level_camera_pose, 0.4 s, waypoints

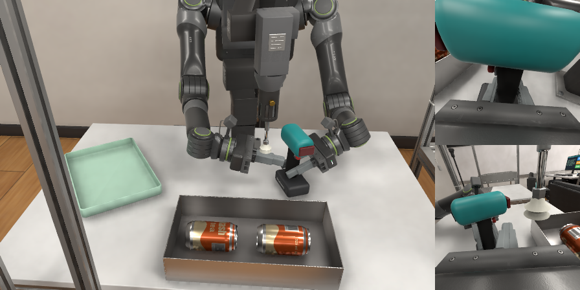R 152 536 783, 97 17 -15, -16 0 -99, 0. L 186 597 832, -88 42 -21, -26 -5 96, 34. Camera 657, -1 53 85, 100 1 0
R538634446597517485484500401000 L547649458412542479474495596034

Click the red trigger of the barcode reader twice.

R550636445597517485485500401000 L547649458412542479474495596000
